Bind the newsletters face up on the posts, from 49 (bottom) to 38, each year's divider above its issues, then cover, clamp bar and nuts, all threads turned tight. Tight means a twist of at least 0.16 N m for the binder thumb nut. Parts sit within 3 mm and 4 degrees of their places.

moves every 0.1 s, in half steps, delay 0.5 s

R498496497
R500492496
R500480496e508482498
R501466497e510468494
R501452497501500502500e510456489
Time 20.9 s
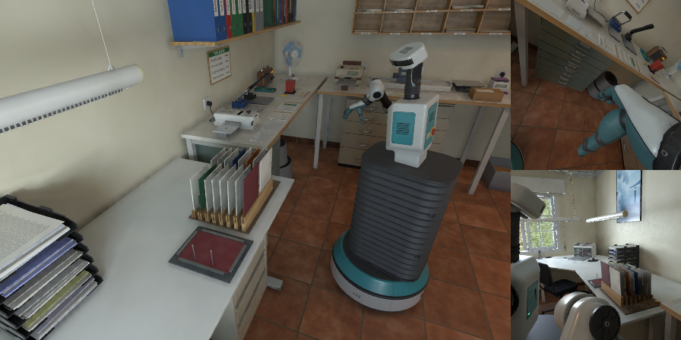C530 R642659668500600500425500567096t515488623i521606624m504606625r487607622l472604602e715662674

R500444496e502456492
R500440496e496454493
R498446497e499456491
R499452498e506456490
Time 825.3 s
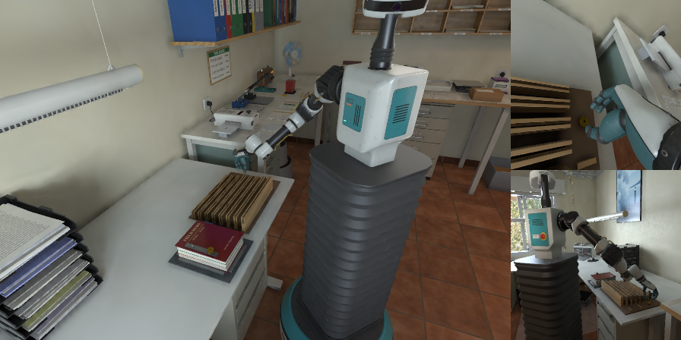C530 R470697590500600500438500579033t515523624i524570625m506571625r490540566l479539560e557609578

R501502497
hold
hold
hold
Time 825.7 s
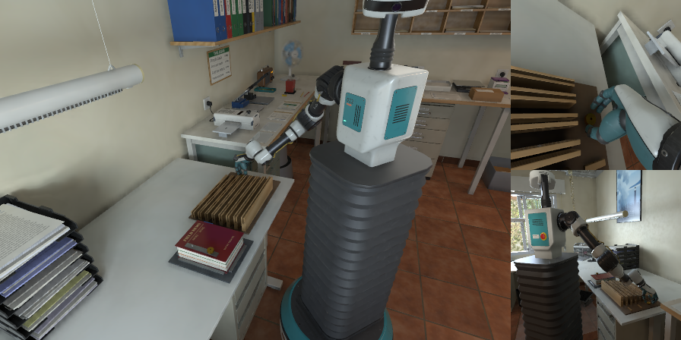C530 R470704590500600500438500579033t515523624i524570625m506571625r490540566l479539560e558617572

Rt500505500i500496500m500496500
hold
Rt500505500i500496500m500496500
Rt500505500i500496500m500496500
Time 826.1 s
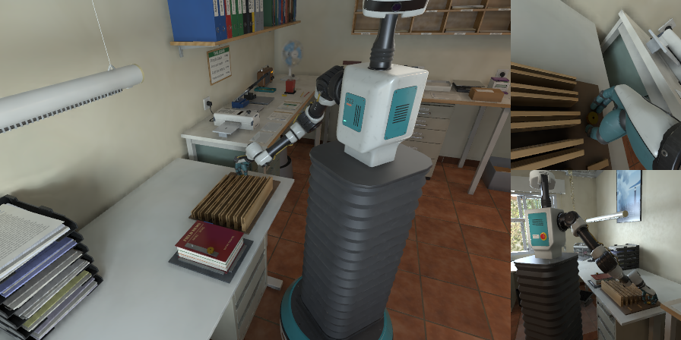C530 R470706590500600500438500579033t515523624i524570625m506571625r490540566l479539560e558619570

Rt500505500i500496500m500496500
Rt500499500i500495500m500496500
Rt500504499i499499500m500499500
Rt501511497i499496499m500497499r500500498l500500498
Rt502519494i499494497m500495497r500500497l501500497
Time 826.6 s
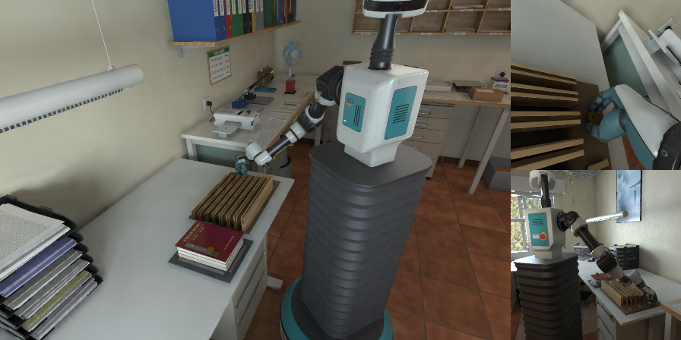C530 R470706590500600500438500579024t515528624i524566625m506566625r490540566l479539560e558619571

Rt502520494i499492497m500493497
Ri498490497m500492497r500500497l501501497
Rt501514496i498490498m500493498r500500497
Rt501511497i499491498m500494498l500500498
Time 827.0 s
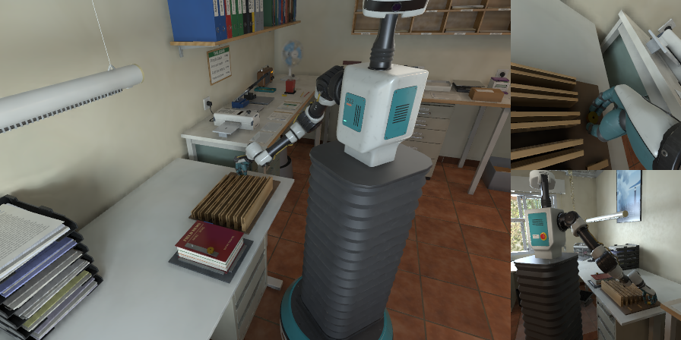C530 R470706590500600500438500579021t515528625i524564626m506564625r490540566l479539560e558619571

Rr500500497l500500498
Rl500500498
Ri498492498r500501497l500501498
hold
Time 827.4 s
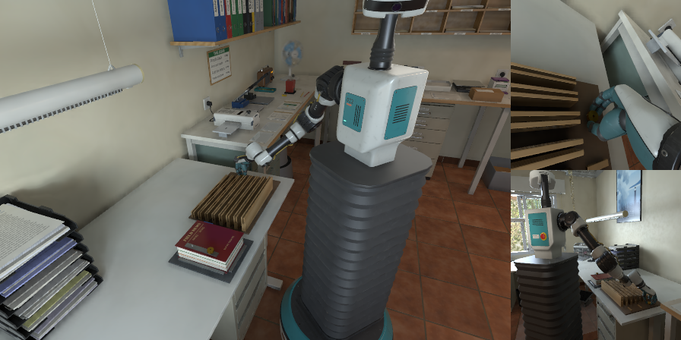C530 R470706590500600500438500579018t515531624i524565625m506564625r490540562l479540556e558619571

hold
R499492498r499501499l500501498
R499482498
R499462503
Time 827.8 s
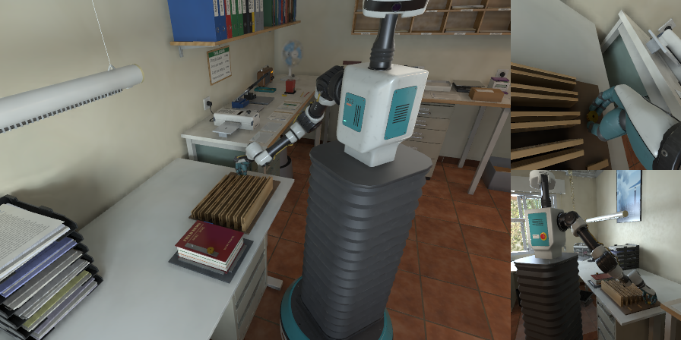C530 R470706590500600500438500579019t515531624i524565626m506564625r491540558l479540553e558619571

R499444505501500502500r500501499
R493428504
R487424501502498499500
R471428498501492495500t501513496r500501499
R453438500502488492500t502515495i499491497m500493497
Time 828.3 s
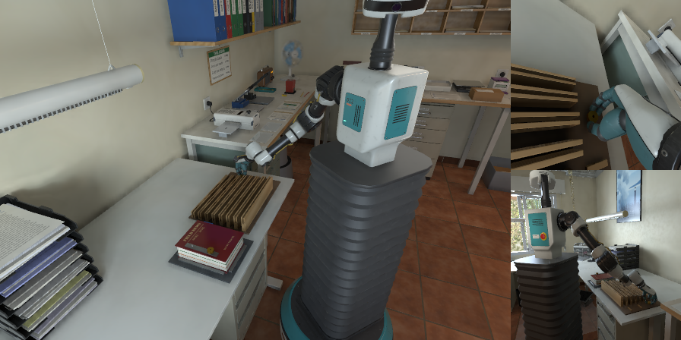C530 R470705590500600500438500579019t515531624i524565626m506564625r490542557l478541551e558618571

R434448502503482489500t501512497i499492498m500495498
R418454507503478489500
R412458505500474488500
R415460501498472489500t502514496
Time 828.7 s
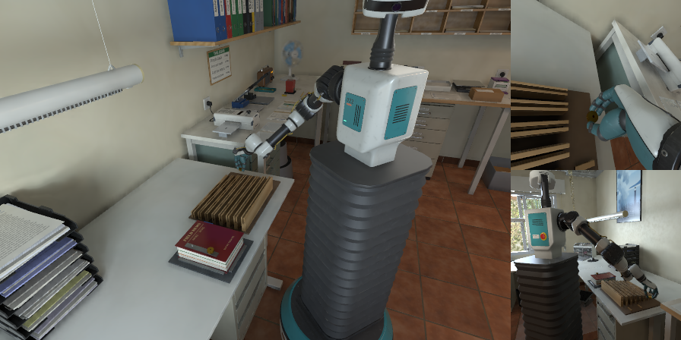C530 R469693591499600501438499578019t515531624i524565626m506564625r490542556l478542551e555604581

R419458492498470492500t502516495i499491497m500494498
R419456485496466493500t502517495i499490497m500493498
R420452478494464497500t502518494m500492497
R424452473492462498500t502512497i498493498m500495498
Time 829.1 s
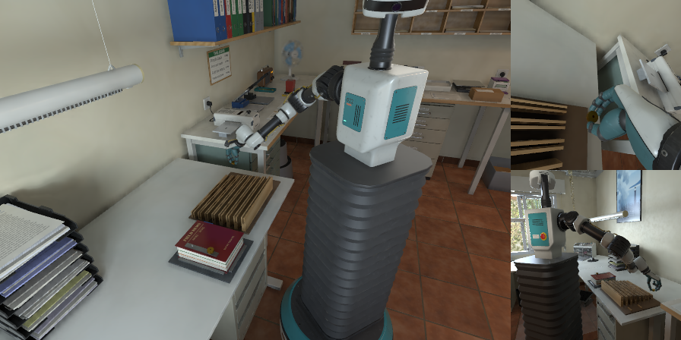C530 R457683592505600502430502571019t515530624i524564626m506564625r490543556l478542551e546599582

R432452471492462502500t502514496i498492498m499494498
R441456470493466504500t502512497i498493498m499495498
R456464477495474503500t502515496i499492498
R473474481497482502500t501513496
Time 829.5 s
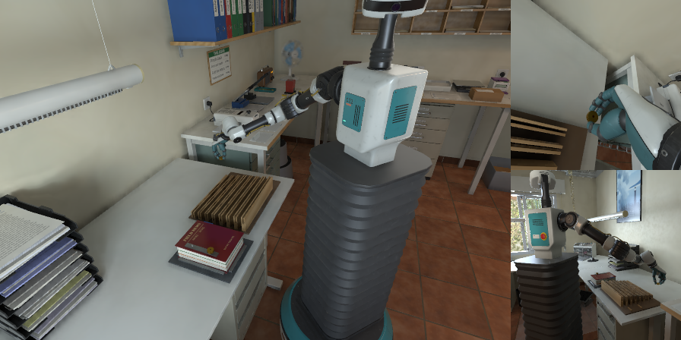C530 R441675592511599501417509555018t515531624i524564626m506563625r490543556l478542551e536605575

R489486490
R499492494499496503500i498492497
hold
hold
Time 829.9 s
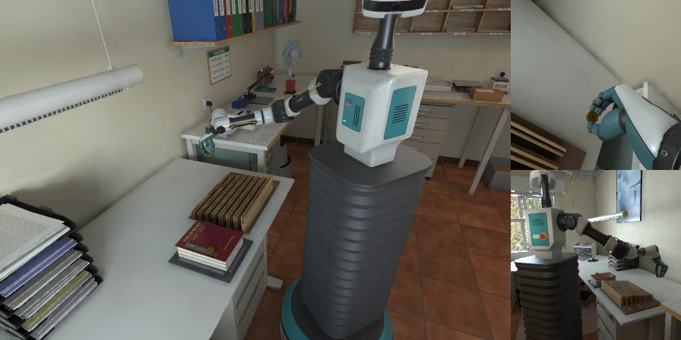C530 R427667586511599498406511533018t515530624i524565626m506563625r490543556l478542551e525606567

hold
hold
hold
hold
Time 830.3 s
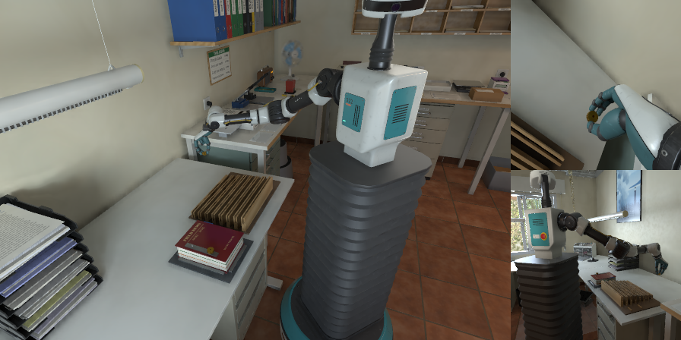C530 R423664584511599498404511525018t515531624i524565626m506563625r490543556l478542551e521606565

R504494500
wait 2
R502496496
hold
B501500503
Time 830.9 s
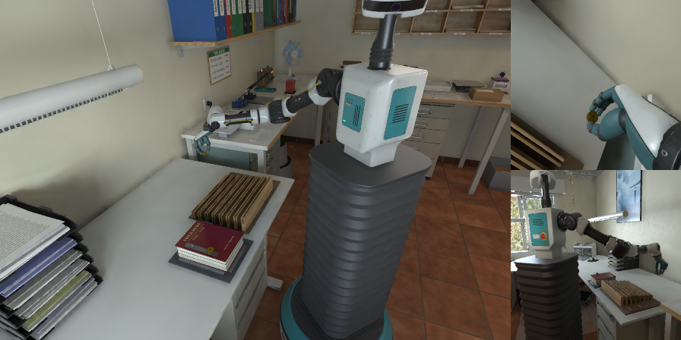C530 R423664584510599497404510525018t515530624i524565625m506563625r490543556l478542551e521606565

R503496498 B502500513
B504501527
B507502541
B509502553
B511502563
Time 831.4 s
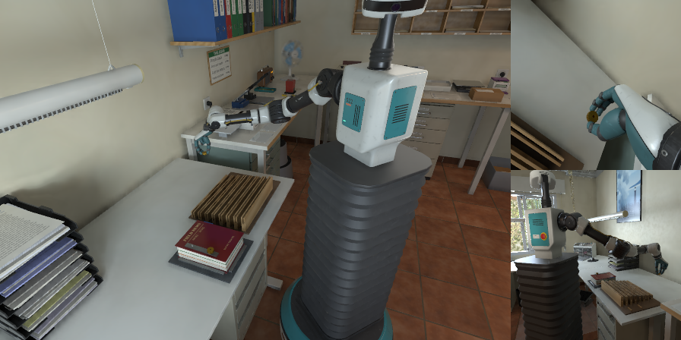C530 R423664584510599498404510524018t515530624i524565625m506563625r490543556l478542551e521605565

B512502572
B513503574
B513503577
B512503574
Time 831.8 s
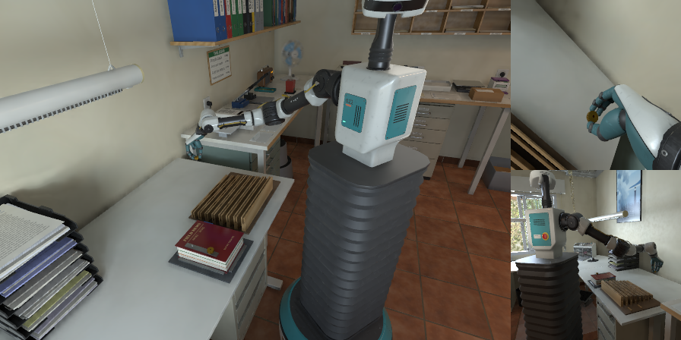C530 R412664568510599498402510516018t515530624i524565625m506563625r490543556l478542551e514605559

B511503571
B510502562
B509502553
B507501541
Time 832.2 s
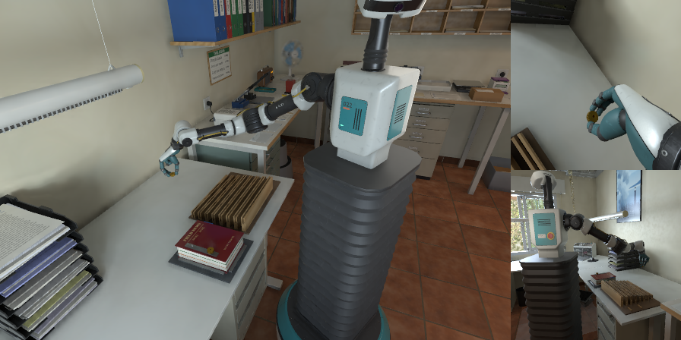C530 R392664526510599500401510495018t515530624i524565625m506563625r490543556l478542551e494605540

B505501527
B502500512
hold
hold
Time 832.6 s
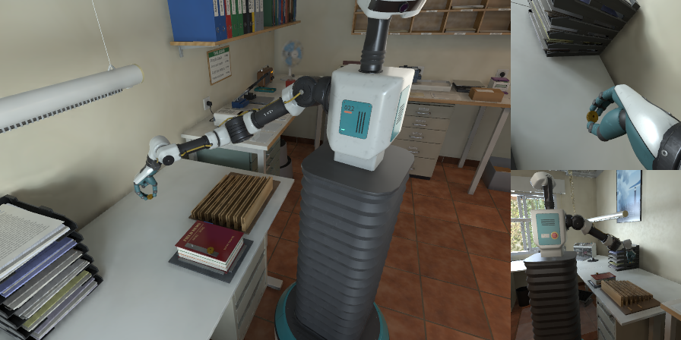C530 R381664483510599503404511476018t515530624i524565625m506563625r490543556l478542551e478605516

hold
hold
hold
R506498494500494500500
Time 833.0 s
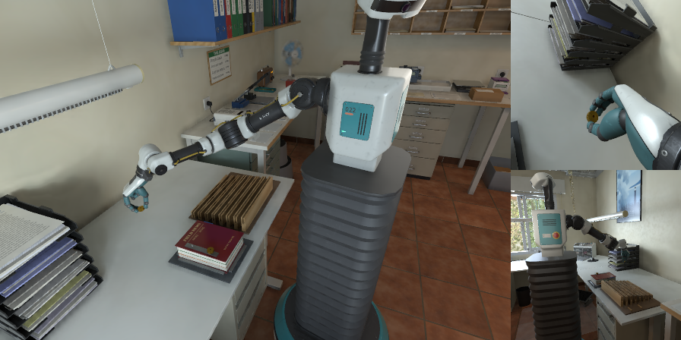C530 R379664468510599504405511469018t515530624i524565625m506563625r490543556l478542551e473605505

R511502491501486497500
R517506485501474497500
R523508480501462497500
R528510472499452498500
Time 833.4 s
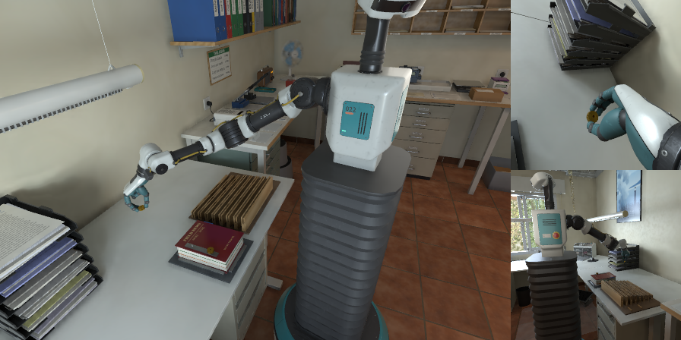C530 R380664469510599503405510469018t515530624i524565625m506563625r490543556l478542551e473605505

R531510466499446498500
R534512466500444500500t501512497
R536516470501444502500
R540518477504446500500t501513497i499491498
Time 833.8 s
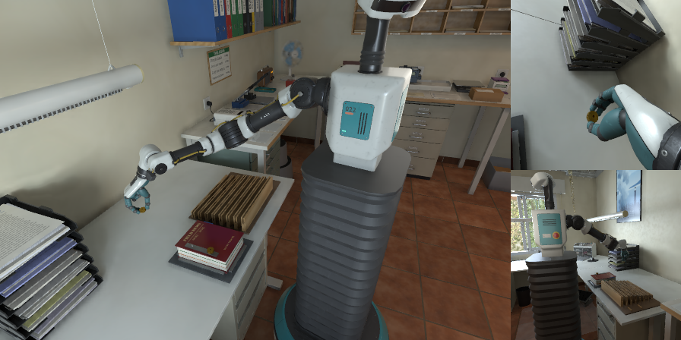C530 R381666466511599505410512458018t515530624i524565625m506563625r490543556l478542551e473606504

R543520482508448498500t501512497i499492498
R546522487511450496500
R548524490512452493500
R548520490510452494500
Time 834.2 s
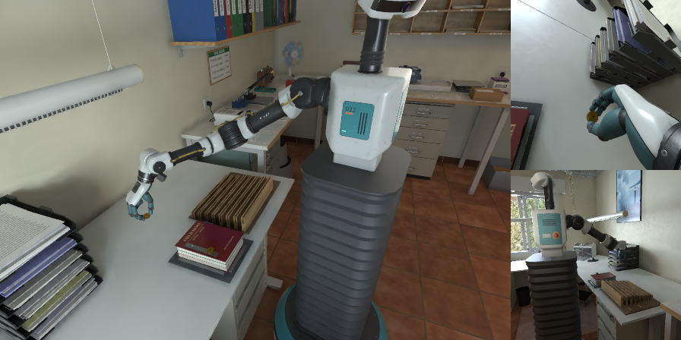C530 R387669460509599509431513429018t515530624i524564625m506563625r490543556l478542551e473606503

R549520489510450494500
R547516489508450493500
R547514489505452492500t502513496
R546512487503450494500
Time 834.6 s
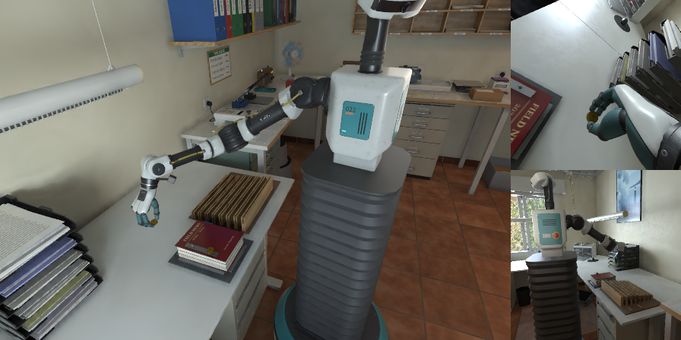C530 R394674457506598517460518410018t514530625i524564625m506563625r490543556l478542551e473608500

R546512487501450495500
R545510485499450494500t502512497
R543508486498452492500
R544504484496450493500
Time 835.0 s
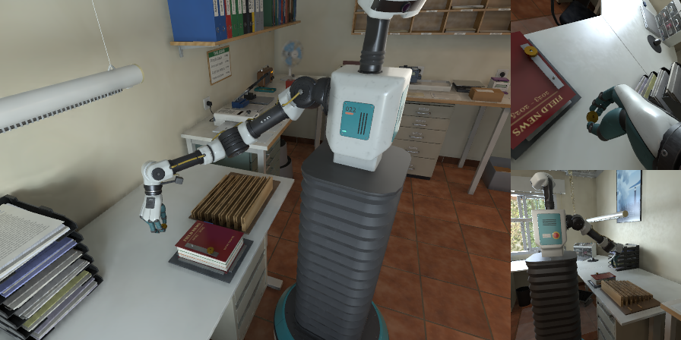C530 R403678455504597525492525403018t514530625i524564625m506563625r490543556l478542551e474610496

R542502485494452494500
R544502484493450492500
R542502485490452492500
R541500483489452490500
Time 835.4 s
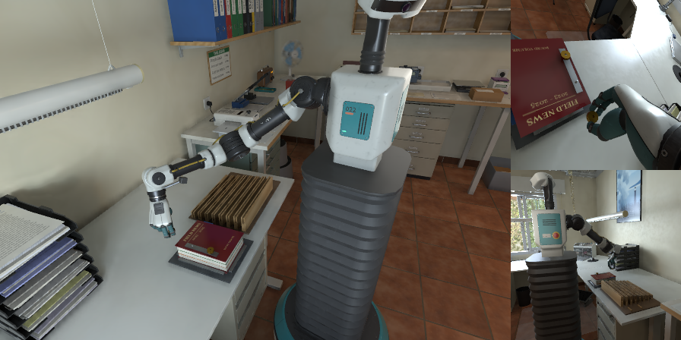C530 R411681453499597525526525407018t515530624i524564625m506563625r490543556l478542551e475612492

R541498483488454491500t502514496
R540496481486452492500t501513496
R538496482486454492500
R535494481486458492500
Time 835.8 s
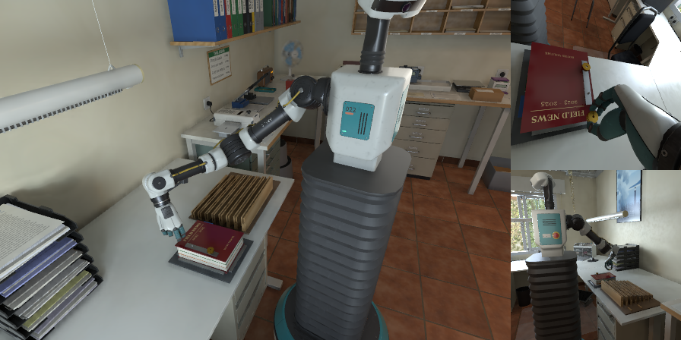C530 R419683449495598520557519420019t515530624i524564625m506563625r490543556l478542551e476614488

R531494486486466492500t502512497
R524494490490474494500
R518494494492482495500
hold
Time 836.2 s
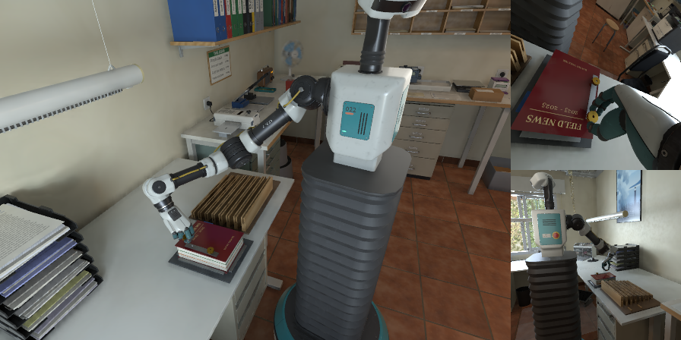C530 R426683445496599510580509441018t515530624i524564625m506563625r490543556l478542551e477615484

hold
hold
hold
hold
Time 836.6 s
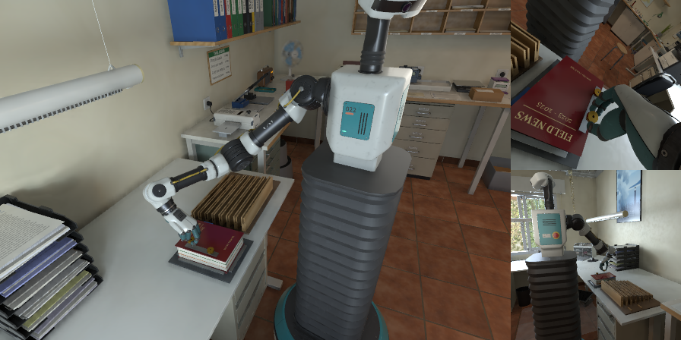C530 R431683442499600501592501460019t515530624i524564625m506563625r490543556l478542551e477616480

R503500501
R502502499
R502506499
R503506501
R503508501501500502500
R503508501
R503508501
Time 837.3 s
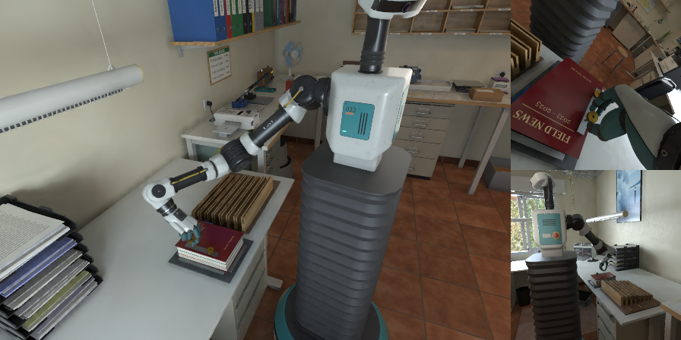C530 R432683442500600500593500462019t515530624i524564625m506563625r490543556l478542551e477616479

R503506501
R503504501
R503500501
R503498501
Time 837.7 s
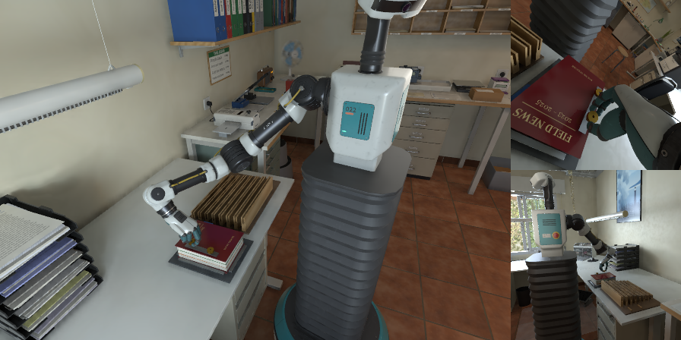C530 R431685442500600500592500462019t515530624i524564625m506563625r490543556l478542551e477616477

hold
hold
R503496501500510500500t501516495i498489496m500494497
R502496499500522500500t502519494i498488496m500493497
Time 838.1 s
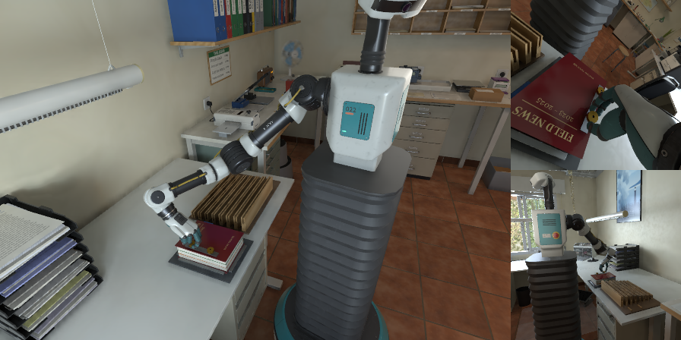C530 R431687442500600500592500462019t515530624i524564625m506563625r490543556l478542551e477616475

R503496501500542500500t502517495i498489497
R501496502498562501500t502514496i498491497m501496498
R502498503498586501500t502516495i498489496m500495498
R502498503498602501500t503518494i498488496m500494498
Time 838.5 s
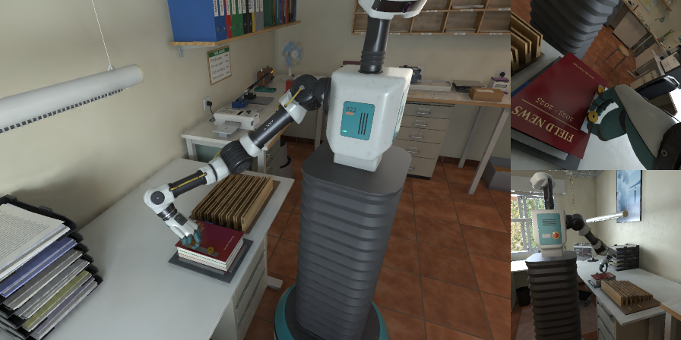C530 R431688442500600500592500462018t515530624i524564625m506563625r490543556l478542551e477615474

R504496502500606500500t503519494i498487496m500492497
R503496501498602501500
R503498501498594501500
R504496500498584501500
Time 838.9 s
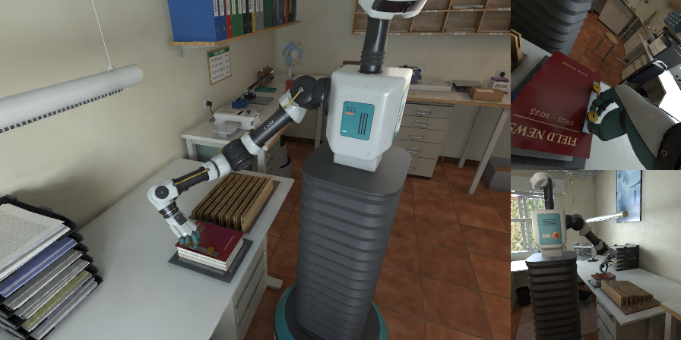C530 R431688442500600501580501440018t514531624i524564625m506563624r490543556l478542551e479617485

R504496500498578501500
R504498500498574501500
R503496498498572501500
R503496498501574502500t505520494
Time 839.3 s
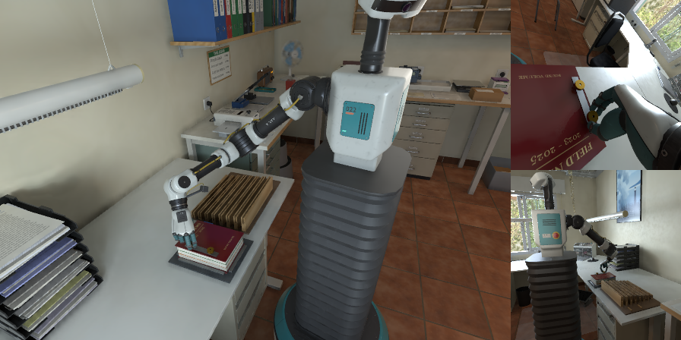C530 R431688442500600501524501403017t514531624i524564625m506563624r490543556l478542551e483616510

R503496498501576502500
R503496498501584502500
R503496498501590502500
R503498498501600502500
